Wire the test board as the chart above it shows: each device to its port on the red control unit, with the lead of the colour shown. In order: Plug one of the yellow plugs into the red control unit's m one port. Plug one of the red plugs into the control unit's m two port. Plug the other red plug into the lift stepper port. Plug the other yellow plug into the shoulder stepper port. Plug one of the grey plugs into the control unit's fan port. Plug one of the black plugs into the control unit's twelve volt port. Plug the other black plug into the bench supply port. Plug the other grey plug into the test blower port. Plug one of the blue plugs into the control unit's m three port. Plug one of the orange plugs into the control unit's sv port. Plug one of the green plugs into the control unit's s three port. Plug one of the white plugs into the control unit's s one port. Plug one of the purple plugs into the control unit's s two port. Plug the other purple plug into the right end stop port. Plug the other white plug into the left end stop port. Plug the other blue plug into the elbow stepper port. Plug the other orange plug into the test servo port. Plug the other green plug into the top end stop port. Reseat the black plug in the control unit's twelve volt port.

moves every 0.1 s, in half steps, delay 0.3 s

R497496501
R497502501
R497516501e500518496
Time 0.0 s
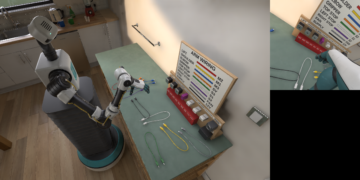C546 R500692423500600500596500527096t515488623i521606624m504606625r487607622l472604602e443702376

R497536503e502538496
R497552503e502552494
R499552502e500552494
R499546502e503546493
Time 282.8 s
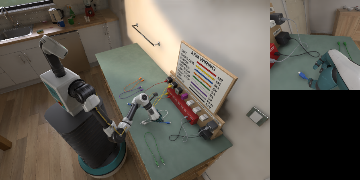C546 R541745401557581512521500402015t515525624i515568626m506543574r490540566l479540559e460724359

R551530508500540500500
R543546507500532500500
R526554505500520500500
R511550500
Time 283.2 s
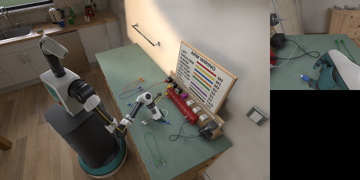C546 R550750401559581499498500400015t515525624i515568626m506543574r490540566l479540559e462728375

R504540500
R501526498
R500514500
hold
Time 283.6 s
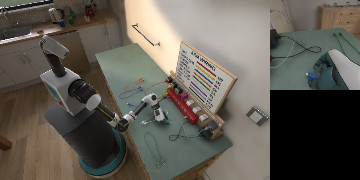C546 R553760402558581496492500400015t515525624i515568626m506543574r490540566l479540559e462730383

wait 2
R498500499t500505500i500494500
R498502499498500499500
Rt500505500i501494500
Rt500505500i501493500
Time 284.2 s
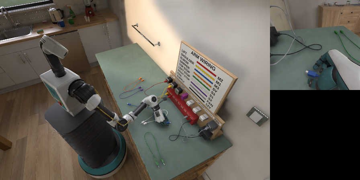C546 R553762401559581496492500400014t515526625i515568626m506543574r490540566l479540559e462731384

Ri500493500
Rt499505500i500493500
Rt499505499i501492499
Rt499501499
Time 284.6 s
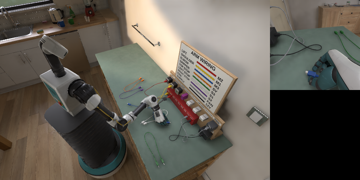C546 R553762401559581495492500400005t516532625i516561626m506543574r490540566l479540559e461731384

Rt500512496i502486495m500500499r500500499l500500499
Rt501523491i504477489m501500497r500500497l500500497
Rt503532486i506469484
Ri506471485m500500497r500500497
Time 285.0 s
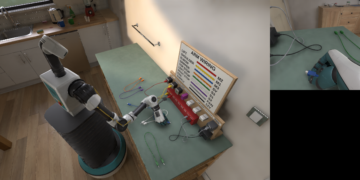C546 R553762401559581495492499400002t516533625i516557627m506543574r490540566l479540559e462731384

Rm500500497r500500497l501501498
Rm500500497l501501498
R496494500m500500497r500500497l501501498
R491488501m500500497r500500497l500500498
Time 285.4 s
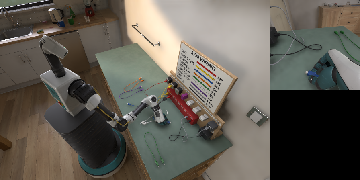C546 R553762401559581495492500400000t517534624i516555626m506543569r490540562l479540556e462731384

R482476501t502528488i505474487m500500497l500500498
R471464501t501520493i503481492m500500497r500501497l500500498
R470446505504498502500t500515496i502486495m500500497l500501498
R475434507507494503500
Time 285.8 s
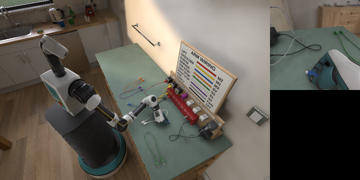C546 R552760401559581495492500400000t516534624i516556626m506544566r490540559l479540553e461731383

R493426517514488508500t501518494i503483493m500501498r499501499l500501499
R507426525522480514500t502521492i504479491
R516434533531476515500t503524490i505476489m500501499r500502499
R517448537534474517500t503521492i504479491l500500499
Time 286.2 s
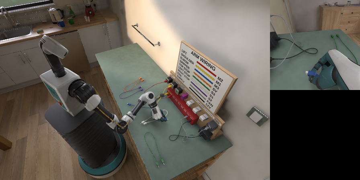C546 R547748403557582502497505400001t515534625i516557626m507544563r490541557l478542552e463729377

R515464541538476518500t503523490i505476489
R514476545540478519500t503526489i505474487
R511484546544480519500t504529487i506471485
R509490550548482520500t504530486i506470484
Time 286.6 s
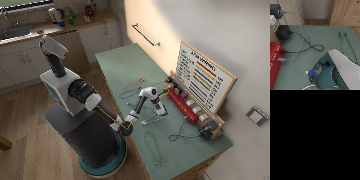C546 R551738412545584531512528405001t516535624i516556626m507545563r490543556l478542551e474715365

R509492551552484520500
R508494553554486521500
R507494555556492521500
R509498556559496520500
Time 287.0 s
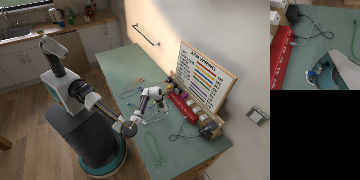C546 R552736423529573562517559421001t516535624i516556626m507545563r490543556l478542551e482693351

R512506555561502519500
R512518553559506519500
R514532549555508519500
R515544547551510517500
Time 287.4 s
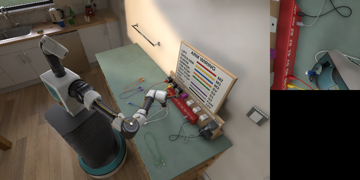C546 R554736435518545587509588453001t516535624i516556626m507545563r490543556l478542551e484684348

R520554539538508512500
R524560532525506508500
R523558523511504505500
R520548515
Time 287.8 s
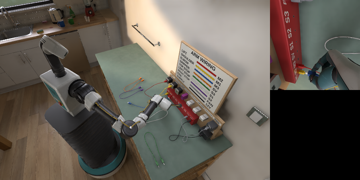C546 R558743445520515597497599486001t516535624i516556626m507545563r490543556l478542551e481701356

R513532510
R507516505t504527489i505473487
R501504503t504524490i505476489r499501500
Rt503516494i503484493r499501499
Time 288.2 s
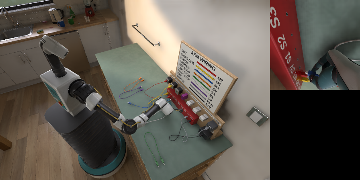C546 R563754448522510597495599491001t516535624i516556626m507545563r490543556l478542551e479711368

Rt502514495i502486494
hold
hold
hold
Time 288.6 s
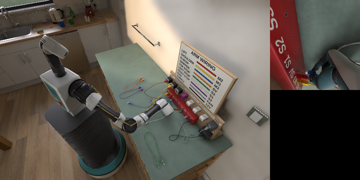C546 R563755449522510597495599491001t517535624i516557626m507545563r490544555l478542550e479712370

hold
R497496497
hold
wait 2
R505494504500498500500
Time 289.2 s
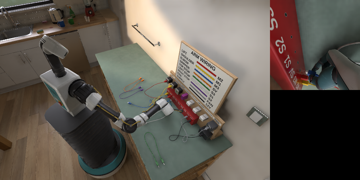C546 R563755448522510597495599490001t517535624i516557626m507545563r490544555l478542550e479712369

R513494510498496499500
R516496513498496499500
R516498513498496499500
R512496507
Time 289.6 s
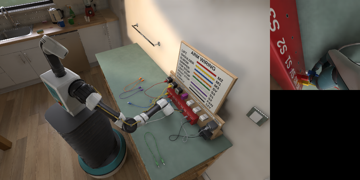C546 R565754449520511597495599490001t517535624i516557626m507545563r490544555l478542550e480712372

R508496506
R505496504
hold
R502494501t501515495i503483494
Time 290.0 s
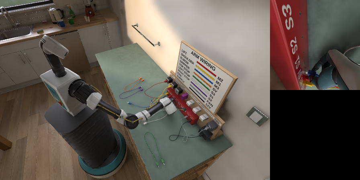C546 R568755451519511598495599489001t517535624i516557626m507545563r490544555l478542550e482712378

Rt502518494i504480492
Rt502515495i503483494
Rt501518494i503479491
Rt501520492i500475489
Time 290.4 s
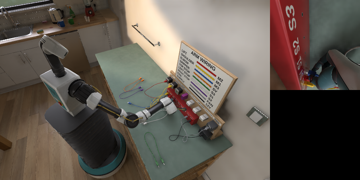C546 R568755451519512598495599489001t516535624i517558626m507545563r490544555l478542550e483712379

Rt502523490i505473487
Rt503526489i506470486
Rt503529487i506468483
R500494504
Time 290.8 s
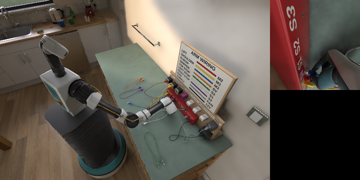C546 R568755451519512598495599489000t516536624i516558626m507545562r490544555l478542550e483711379

R504492506
R507490509
R509488510
R510488513
R510488513
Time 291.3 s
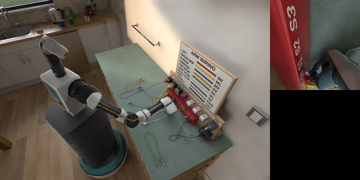C546 R569755451519512598495599489000t514537624i516558626m507545562r490544555l478542550e483711381

R509488515t506526488i506467483
R509486515
hold
hold
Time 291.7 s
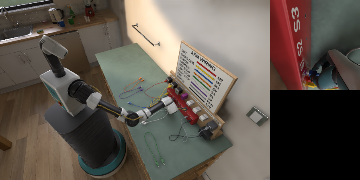C546 R570755451518512598495599489000t513538623i516559626m507545562r490544555l478542550e484711383

hold
R501488507t503514495i503482493
R498488506t499500500i500499500
R496488505t500498500i500502500
